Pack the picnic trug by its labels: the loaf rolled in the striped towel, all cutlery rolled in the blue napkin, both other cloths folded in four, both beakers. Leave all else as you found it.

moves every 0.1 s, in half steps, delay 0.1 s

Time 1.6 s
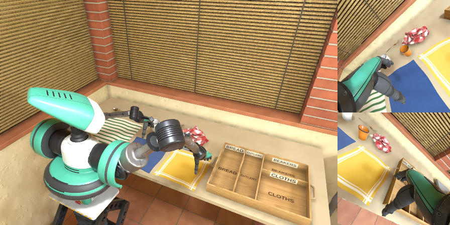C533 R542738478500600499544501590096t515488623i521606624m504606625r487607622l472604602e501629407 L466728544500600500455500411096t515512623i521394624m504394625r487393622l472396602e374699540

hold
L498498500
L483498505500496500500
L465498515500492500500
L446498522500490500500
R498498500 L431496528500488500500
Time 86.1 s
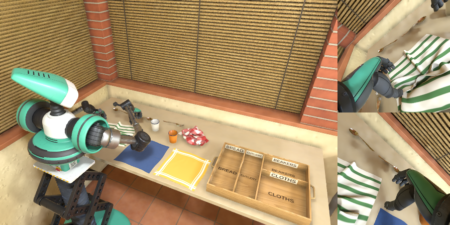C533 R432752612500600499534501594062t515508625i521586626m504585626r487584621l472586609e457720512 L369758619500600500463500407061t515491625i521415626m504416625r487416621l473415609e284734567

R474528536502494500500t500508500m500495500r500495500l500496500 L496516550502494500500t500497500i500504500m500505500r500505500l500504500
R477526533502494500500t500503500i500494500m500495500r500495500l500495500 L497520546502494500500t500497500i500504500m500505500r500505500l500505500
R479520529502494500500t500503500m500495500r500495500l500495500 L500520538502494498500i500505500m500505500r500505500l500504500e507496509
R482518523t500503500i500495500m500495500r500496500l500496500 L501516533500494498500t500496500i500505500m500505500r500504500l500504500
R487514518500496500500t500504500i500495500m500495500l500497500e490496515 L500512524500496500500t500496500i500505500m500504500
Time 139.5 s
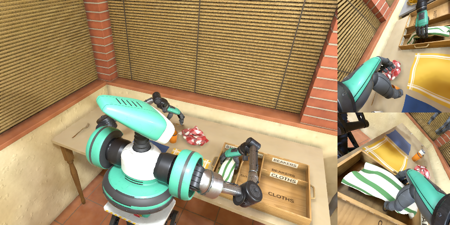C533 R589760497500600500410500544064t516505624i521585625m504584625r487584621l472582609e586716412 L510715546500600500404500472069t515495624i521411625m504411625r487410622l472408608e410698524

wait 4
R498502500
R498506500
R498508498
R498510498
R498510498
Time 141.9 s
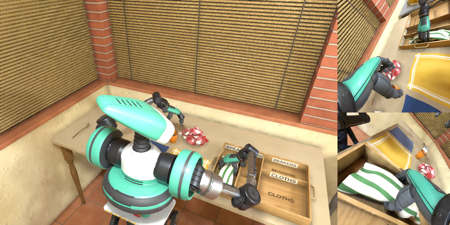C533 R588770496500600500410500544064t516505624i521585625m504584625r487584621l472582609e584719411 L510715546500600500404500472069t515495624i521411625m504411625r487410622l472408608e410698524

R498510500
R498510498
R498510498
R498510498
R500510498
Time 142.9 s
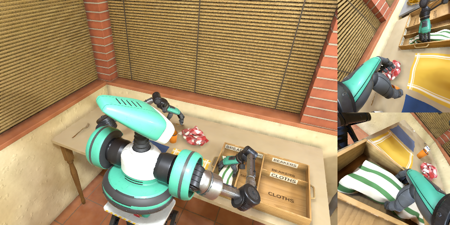C533 R588774496500600500410500544064t516506624i521585625m504584625r487584621l472582609e584720411 L510715546500600500404500472069t515495624i521411625m504411625r487410622l472408608e410698524

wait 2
R500500500e496506501
Rt500515500i500494500m500498500r500501501l500502500
Rt499503500i500503500m500505500r500507501l501506500
Rt499495500i500508500m500510500r500510500l500513498
Rt499493500i500508500m500509500r500509500l500509498
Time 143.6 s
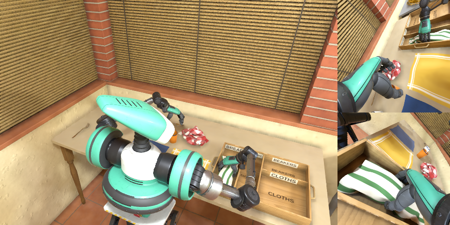C533 R588774496500600500410500544066t516506624i521588625m504587625r487588622l473586609e584720411 L510715546500600500404500472069t515495624i521411625m504411625r487410622l472408608e410698524

Rt499492500i500507500
Rt500497500i500502500l500503499
Rl500501500
hold
Rl500501500
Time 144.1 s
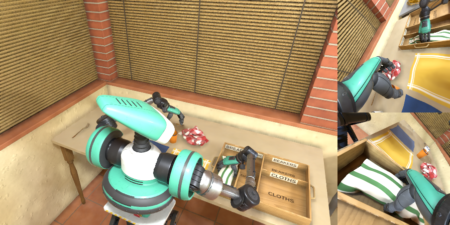C533 R588774496500600500410500544080t515499624i521594626m504594626r487595622l472595607e584720411 L510715546500600500404500472069t515495624i521411625m504411625r487410622l472408608e410698524

hold
hold
R500482498
R500464498l500501500
R500446500502500500500
R500438500
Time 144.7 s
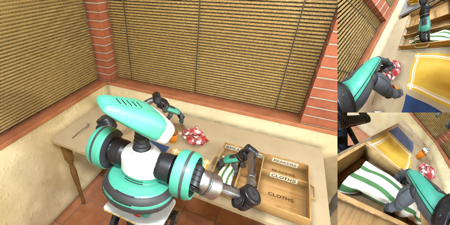C533 R588769496500600500410500544080t515499624i521594626m504594626r487595622l473595607e584719410 L510715546500600500404500472069t515495624i521411625m504411625r487410622l472408608e410698524

R500434500
R502434502
R501436506500504502500
R503436509500508502500
R503436509500508500500
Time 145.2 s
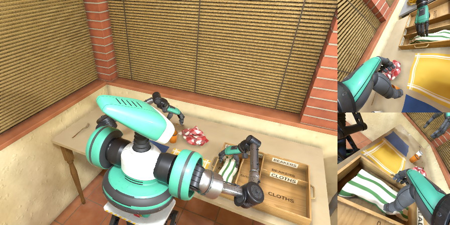C533 R588751497500600501412499547080t515499624i521594626m504594626r487595622l473596607e587714410 L510715546500600500404500472069t515495624i521411625m504411625r487410622l472408608e410698524

R503436509500508500500
R501448506500508500500
R499462506
R499480504
hold
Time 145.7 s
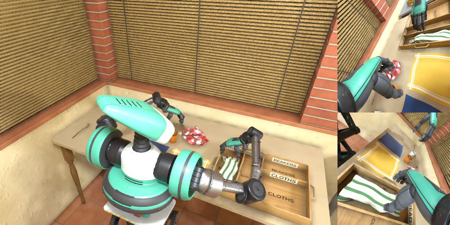C533 R589739499500600501414500551080t515499624i521594626m504594626r487595622l473596607e589711412 L510715546500600500404500472069t515495624i521411625m504411625r487410622l472408608e410698524

hold
hold
R499492508500508502500i500501500r500499499 L494498511500496500500r500501500l500501500
R499484518500514502500t500505501i500498501m500499500r500497499l500498501 L488498524500492498500i500501500r500502500l500502501
R500474528500520500500t500502500i500498500m500498500r500499500l500501500 L480498537502488498500t500495500i499503500m500501500
R499468534500524500500t500502500i500499500m501500500r500497500l500496502 L475498545502486498500t500498500m500502500r500502500l500502501
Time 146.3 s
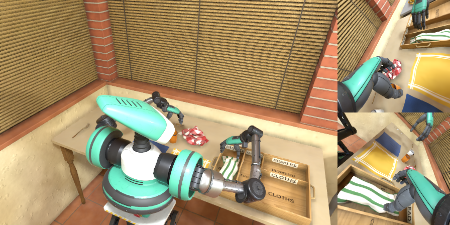C533 R589737501499600501418499557077t515501625i521594626m504594626r487593621l473595607e589711414 L508715549501600500405501469069t515495624i521412625m504411625r487411622l472410609e408698524

R498462540502530502500t500507500i500498500m500499500 L471496554502484498500t500497500i500502500m500501500r500502500
R499460544502532502500t500503500i500498500m500495500r500495500l500496502 L471496558502482498500t500495500i500503500m500503500r500503500l500503500
R499458546502534502500t500503500i500497500m500495500l500497501 L468496562503480496500t500501500i500501500m500501500
R498460548502534500500t500503500i500495500m500495500r500495500l500495501 L468496562503480496500t500496500i500503500m500502500r500504500l500503500
R498462550502534500500i500497500m500495500l500497500 L468496562502480498500t500499500m500502500r500502500l500501500
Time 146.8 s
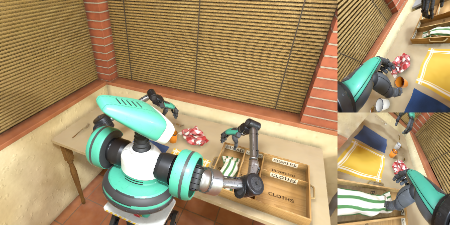C533 R588728511498600501434498575069t515506625i521591626m504590626r487588622l473590609e588709419 L502715562502600502410503456061t515490624i521416625m504413625r487414622l472414609e405697524

R498466552502534500500i500497500m500495500r500496500l499499499 L468496560502482498500t500498500i500501500m500501500r500503500l500503500
R497472556504534501500t500503500i500498500m500495500l499501499 L468496562503482496500t500494500i500504500m500502500l500502500
R497476560504534501500i500497500m500495500r500496500l499502499 L468496562503480496500t500497500m500505500r500503500l500503500
R496482564504534501500t500503500l499503498 L468496562502480498500i500503500
R495486568504532501500t500503500i500497500m500496500r500496500l499504498 L470496560502480498500t500498500i500502500m500505500r500504500l500503500
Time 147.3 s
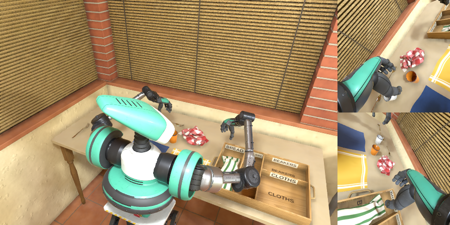C533 R588720526498600503460496592059t515510625i521586626m504582626r487583622l474582611e587707429 L493714578504600504419506441053t515486624i521420625m504416625r487418622l472417609e403696523

R497488568506532499500t500503500i500497500l499508498 L470496560502480498500m500500499
R497488570506534499500t500504500i500497500m500496500r500496500l499508498 L468496562505480497500t500494500i500503500m500501500r500503500l500503500
R495490568504534499500t500504500i500497500 L468496562505482497500t500501500i501500500e503488505
R495490568504534499500t500504500i500496500m500496500r500496500 L468496560502482498500t500497500i500502500m500502501r500503500l500503500e505486505
R495490570504534499500t500504500i500495500 L468494560502480498500t500499500i500502500m500502500l500501500
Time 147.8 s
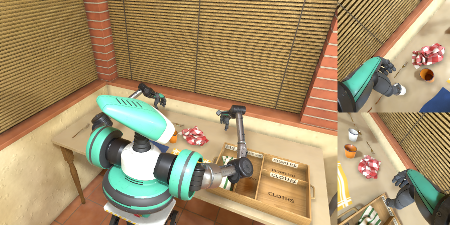C533 R586717544499600507490493599049t515515625i521582626m504577626r487578622l473590609e582705441 L485713595505600507431509428046t515482625i521423625m504420625r487422622l472421609e404694524

R495490570504534499500t500504500i500495500m500497500r500496500 L468496560502480498500t500496500i500505500m500505500r500503500l500503500
R495488570506534499500t499504500i500494500 L470496562505480497500t499500500i500501500m500502500
R495490568504534499500t500504499i500497499m500497499r500497500 L470496560505480497500t500495500i500502500m500502500r500503500l500503500
R496492564504532499500t500501500i500496500m500498500l500499500 L471496556502482498500t500498500i500502500m500502500l500501500
R497492560504530499500t500502500i500497500m500499500r500498500l500493500 L473496552502484498500i500502500m500501500r500503500l500502500
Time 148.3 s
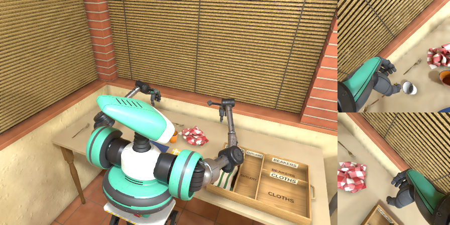C533 R585714564503599510523490597036t515521624i521573625m504572625r487572622l472590609e572697458 L476712612506599510447512416039t515479625i521426625m504424625r487427622l472425609e409691526

R498494552504526499500t500507499i500495500m500498500l500488500 L477498545502486498500t500494499i500504500m500503500
R497494544502520498500t500503500i500497500r500498500l500498500 L480496537502488498500t500498500i500502500m500504500l500502500
R499496532502516498500t500504499i500496499l500497500 L485498528502490498500t500496500i500502500m500502500
R498496524502512500500t500499500i501500500m500499500l500498500 L491496521502492500500t500502500m500502500
R500498512t500499500l500489500 L494498509502496500500
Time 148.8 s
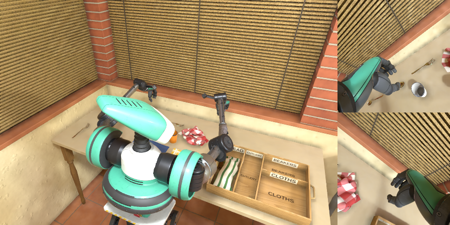C533 R585712575505599512540487591029t515526624i521569625m504570625r487570621l472583609e564691466 L471712622506599512456513411031t515475624i521430625m504428625r487429622l472427609e413689527

Rl500492500 Lt500502500
Rl500494500 Lm500501500
hold
hold
B501505500
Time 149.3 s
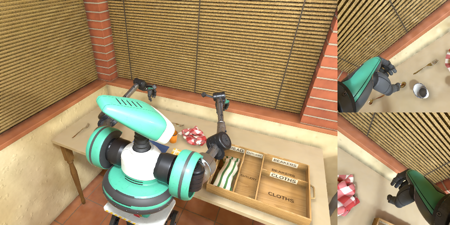C533 R585712577505599512543487589029t515525624i522569625m504570625r487570621l472572609e562690468 L470711623506599513457514411032t515477624i521430625m504430625r487429622l472427609e413689527

B502513500
B504523499
B505533499
B507542499
L493502505 B508549500
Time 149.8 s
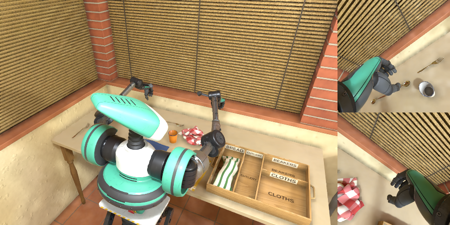C533 R576712583505599512543487589029t515525624i522569625m504570625r487570621l472572609e555690473 L462711629506599513457514411032t515477624i521430625m504430625r487429622l472427609e406689532

B510555499
B510561499
B511565499
B511568499
B512569499
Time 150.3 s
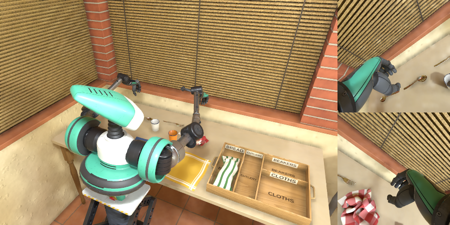C533 R548712603505599512543487589029t515525624i522569625m504570625r487570621l472572609e525690494 L434711650506599513457514411032t515477624i521430625m504430625r487429622l472427609e376688554

B512569499
B512567499
B511564498
B510560499
B509554499
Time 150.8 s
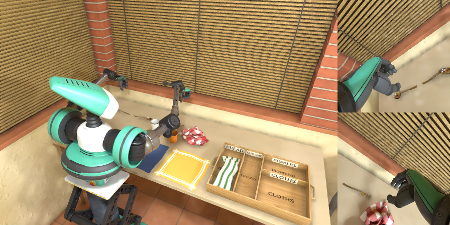C533 R520712623505599512544487589029t515525624i522569625m504570625r487570621l472572609e497690514 L406712671506599512456514411032t515477624i521430625m504430625r487429622l472427609e349688574

B507547499
B506538499
B505529500
B504520500
B502510500
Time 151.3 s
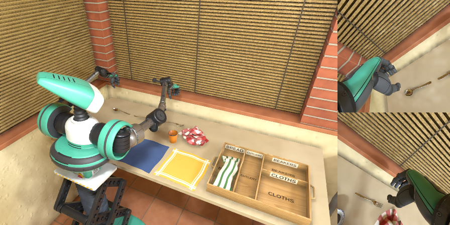C533 R505712634506599512544487589029t515525624i522569625m504570625r487570621l472572609e481690524 L391712682506599512456514411032t515477624i521430625m504430625r487429622l472427609e334688585

hold
hold
hold
hold
hold
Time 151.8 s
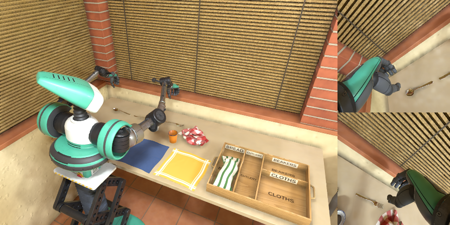C533 R505712633505599512544487589029t515525624i522569625m504570625r487570621l472572609e481690525 L391711681506599513456514411032t515477624i521430625m504430625r487429622l472427609e333688585

R498502502 L498502502
R502510500e500514502 L500508500e504516501
R502522498e499532506 L502522498e506536503
R500538500e501552506 L502538498e505554505
R500546502498500500500e503560507 L502546502e503558507
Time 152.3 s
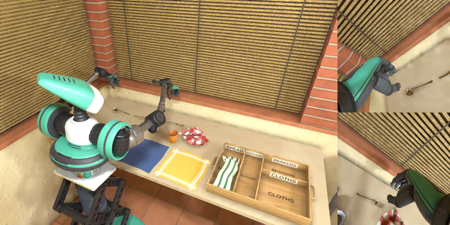C533 R505715633505599512544487589029t515525624i522569625m504570625r487570621l472572609e481693525 L391715681506599512456514411032t515477624i521430625m504430625r487429622l472427609e334692586

R500554502e505566507 L502554502498500500500e503564509
R500550502e507566507 L500552502e501564508
R500548500e509566506 L502548498e501562508
R500540498e509560506 L500540500e498558510
R500540498e509558507 L500538498e498556510
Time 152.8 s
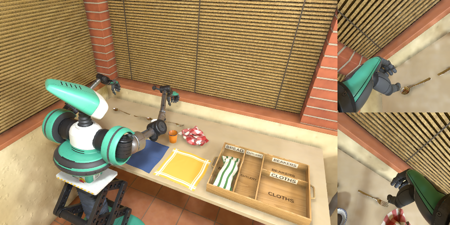C533 R505730634505599511544488589029t515525624i522569625m504570625r487570621l472572609e483713527 L391730682506599512456513411032t515477624i521430625m504430625r487429622l472427609e334711588

R500538500e509556507 L498538500500500502500e498554510
R502538500e509558509 L498540500e498554510
R502540500e509560509 L500540500e498556510
R500544500500500502500e509562509 L500542500e498560510
R500544498e509562509 L500542500e498562510
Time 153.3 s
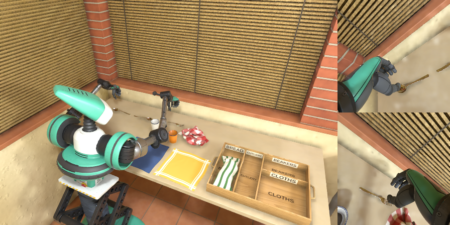C533 R505741634505599511544488589029t515525624i522569625m504570625r487570621l472572609e485729529 L391741682505599512456513411032t515477624i521430625m504430625r487429622l472427609e333726590

R500538500e509560509 L500538500e500558512
R500538500e508562511 L500538500e500560512
R498538500e508564511 L500540498e500562512
R498540498e508566511 L500542498e500564512
R500536498e506564513 L500538500e500562512
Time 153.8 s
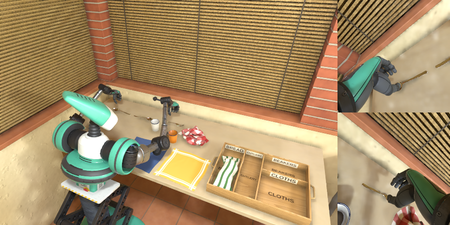C533 R505751634505599511544488589029t515525624i522569625m504570625r487570621l472572609e487742531 L391751682505599512456513411032t515477624i521430625m504430625r487429622l472427609e333739593

R500534498500500498500e506564515 L498534498e502562512
R498524500e505558517 L498524498500500498500e504558515
R498510498e503544517 L498510498e506546513
R498498498e500522510 L498498498502500500500e507522507
R498492498
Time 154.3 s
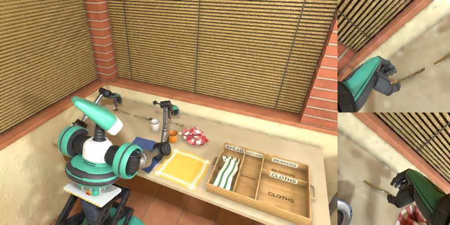C533 R505757634505599512544487589029t515525624i522569626m504570625r487570621l472572609e488758535 L391757682506599512457514411032t515477624i521430625m504430625r487429622l472427609e334756596

L499496496
R498504498500500500500
R500508500
hold
R500500500e518490491
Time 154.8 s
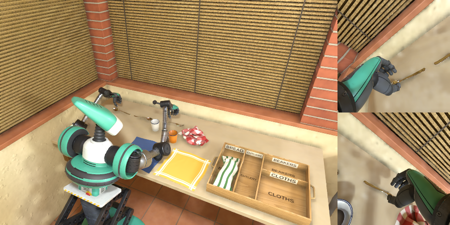C533 R505757634505599512544487589029t515525624i522569625m504570625r487570621l472572609e488758535 L391756682506599513456514411032t515477624i521430625m504430625r487429622l472427609e334755596

Re537476482 L500500500
Re544466477
Re542464476
Re538462478
Re536460479
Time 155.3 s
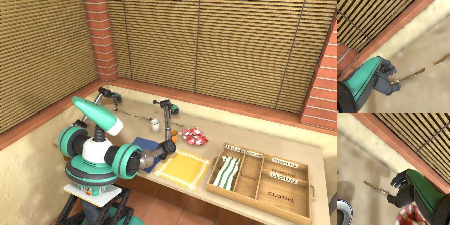C533 R505757634506599512544487589029t515525624i522569626m504570625r487570621l472572609e498750530 L391756682506599513456514411032t515477624i521430625m504430625r487429622l472427609e334755596

R500498500e531456481
Re525458482
hold
hold
hold
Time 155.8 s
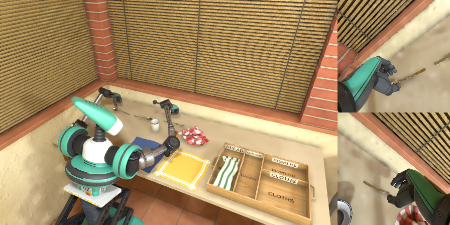C533 R505757634506599512544487589029t515525624i522569626m504570625r487570621l472572609e503742527 L391756682506599513456514411032t515477624i521430625m504430625r487429622l472427609e334755596

hold
hold
R501506504498500502500 L501506504498500502500t500499500
R504514513493498503500t500499500i499499500 L505512509493502503500r500501500l500501500
R509522520491498505500t500504500i499497500m500499500 L508520515489502504500t500495499i500502499m500501499
R511524522489498506500t500501500i500499500r500499500l500499500 L507524519489500504500t500499500i500502500m500502500r500502500l500502500
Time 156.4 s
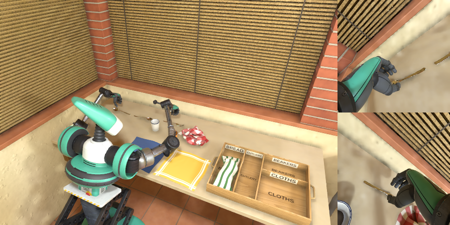C533 R505758635504599510544489589030t515525624i521569626m504570625r487570621l472572609e502742528 L391758682505599510456511411031t515476624i521430625m504430625r487429622l472427609e336754597

R509526522489498506500t500503500i500498500 L507524519489500504500t500497500m500501500
R507526519489498504500t500499500i500501500 L507524517489502504500t500495499i500502500m500501500
R506530513 L504528513493500505500t500501500i500500501
R505536507498500500500 L503532509495500503500i500499500
R502538502500500500500 L501534504i500499500
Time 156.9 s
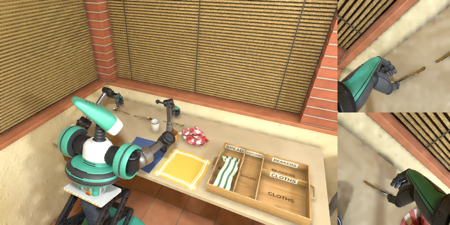C533 R507766640500600500542500591027t515526624i521568626m504569625r487569621l472571609e495740535 L393765687500600500455500411026t515472624i521432626m504431625r487431622l472429609e343751599

R500536500 L502532502
R500530500500500500500 L500530500
R500522500e503504496 L500522500
R500510500 L500510500
hold
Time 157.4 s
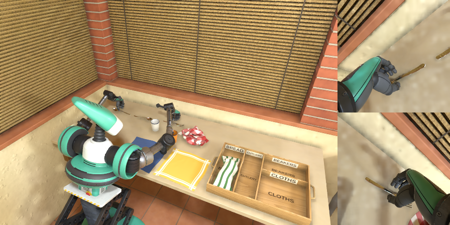C533 R507774640500600500542500591028t515526624i521568626m504569625r487569621l472571609e496743534 L393773688500600500455500411028t515475624i521432625m504431625r487431622l472429609e343754598

hold
hold
R498500500i500499500 Lm500499500
R498502500i501500500m500499500 L500504498t500496500i500502500m500501500
R498504500i500499500m500500501l500499500 L500508498t500499500i500501500
R498506500m500499500 L500510500t500497500i500502500m500501500
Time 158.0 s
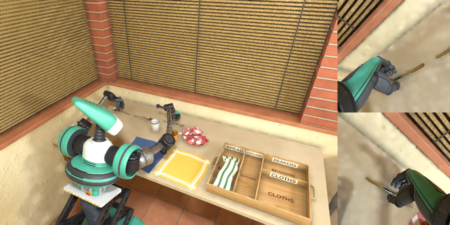C533 R507775640500600500542500591027t515526624i521568626m504568625r487569621l472571609e496743534 L393774687500600500455500411026t515473624i521432625m504432625r487431622l472429609e342754598

R498506500r500499500 L500508500t500501500i500500501r500501500l501501500
R498506500 L502508500502498500500i500499500
R498506500 L502508500i500499500
R498504500
L500502498
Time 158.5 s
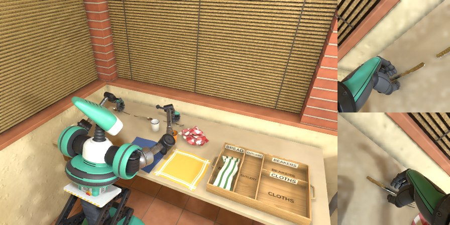C533 R507777640500600500542500591026t515526624i521567626m504568625r487568621l472570609e496744534 L393776688500600501456501410026t515474624i521432626m504432625r487432622l473430609e342755597

hold
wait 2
R500502500
hold
R500504500
R500504500
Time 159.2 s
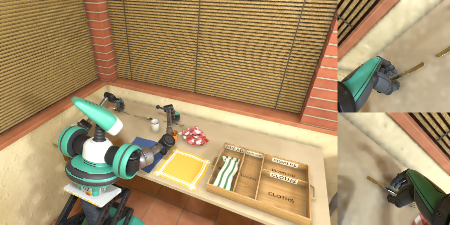C533 R507777640500600500542500591026t515526624i521567626m504568625r487568621l472570609e496744534 L393776687500600500456500410027t515474624i521432626m504432625r487432622l473430609e342756597

R500506498
R500504498
R500504498
R500502500
Rt500501500
R500500500
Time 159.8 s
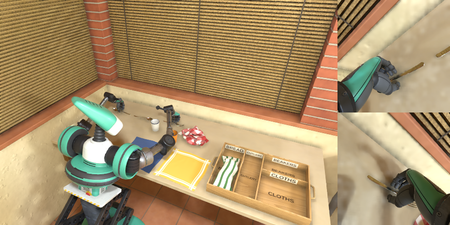C533 R507778640500600500542500591026t515526624i521567626m504568625r487568621l472570609e496745534 L393776687500600501456501410027t515474624i521432626m504432625r487432622l473430609e342756597

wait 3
Rt500501501i500501500
hold
hold
R500500500 L500500500
R500498500498500498500i500499500 L500502500
Rt499500499
hold
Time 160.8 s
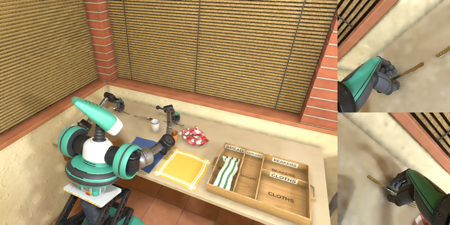C533 R507778640500600499542500591026t515527625i521567626m504568625r487568621l472570609e495745534 L393776687500600500456500410027t515474624i521432626m504432625r487432622l473430609e342756597

Rt500499499
hold
L500500500
hold
Rt500504500i500495500m500495500r500495500l500495500 Lt500496501i500506500m500504501r500505500l500505500
hold
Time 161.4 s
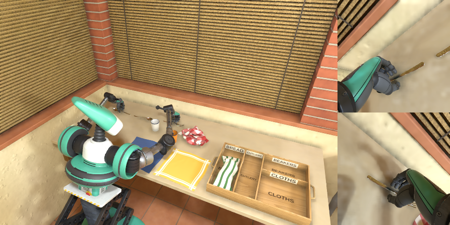C533 R507778640501600499542500591024t515527624i521566626m504567625r487567621l472569609e495745534 L393777688500600500456500410025t515473624i521433626m504433625r487433622l473431609e342756597

Ri500494500m500495500r500495500l500494500 Lt500495500i500506500m500505500r500505500l500505500
Rt500503500i500494500m500495500r500495500l500494500 Lt500494500i500506500m500506500r500505500l500505500
Rt500503500i500494500m500495500r500495500l500494500 Lt500494500i500506500m500506500r500505500l500506500
Ri500494500m500495500r500495500l500494500 Lt500495500i500506500m500506500r500505500l500506500
Rt500503501i500494500m500495500r500495500l500494500 Lt500494500i500506500m500506500r500505500l500506500
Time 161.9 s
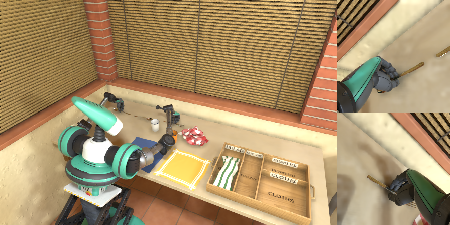C533 R507778640501600499542500591010t515532624i521557626m504558625r487558622l472559610e495745534 L393777688500600500456500410007t515465625i521443626m504442626r487441622l473440610e342756597

Rt500504500i500494499m500495500r500495500l500494500 Lt500494500i500506500m500506500r500505500l500506500
Rt500504500i500495499m500495500r500495500 Lt500499499i500502499m500506499r500500499l500505500
Rt500502499i500498499m500500499r500494500l500496500 Lt500494498i500504498m500500499r500502499l500506500
Rt500507498i500496499m500500499r500499500l500496500 Lt501489496i499506497m500500499
Rt501511497i500495498m500499499r500498499 Li500503498m500499499r501500500
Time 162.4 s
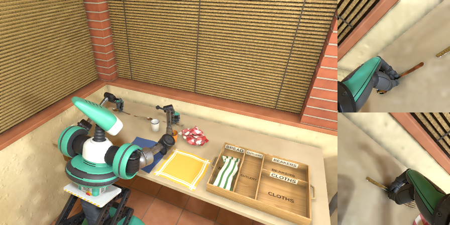C533 R507778640501600499542500591005t515533625i521553626m504554625r487553622l472553610e495745534 L393776688500600501456501410003t515466625i521448626m504447625r487444621l472448610e342756597

Lt501489497i500501499
Ri499493498 Lt501491498i500501499
Lt501493498i500501499
Li500501499
Lt501492497
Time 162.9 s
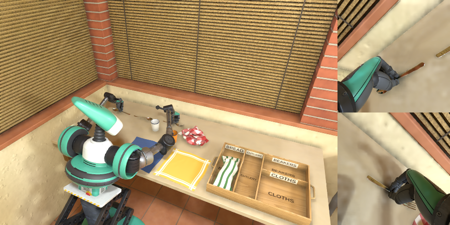C533 R507778640501600499542500591003t515535624i521553626m504553625r487553622l472550610e495744534 L393776687500600500456501410003t515465625i521448626m504446625r488444621l472450610e342756597

Li500501499r499499500
hold
R500498500 L500496500
R500492500 L500492500
R500484500 L500484500498502500500t501491498i500501499
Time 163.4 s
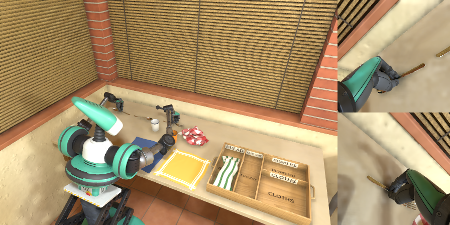C533 R507777640501600499542500591003t515535624i521553626m504553625r487552622l472550610e495744534 L393776688500600500456500410003t515465625i521448626m504446625r487443621l472450610e342755597

R500478498502500500500t500507498i500494498r501499500 L500478500i500501499
R500478498t500505499m500499500l500502500 L500476500i500501499
R500476498t501506499i500496499l500503500 L500476500i500502499
R500476500t501506498i499496498m500499500r500499500 L500478500
Rm500498500 L498486500
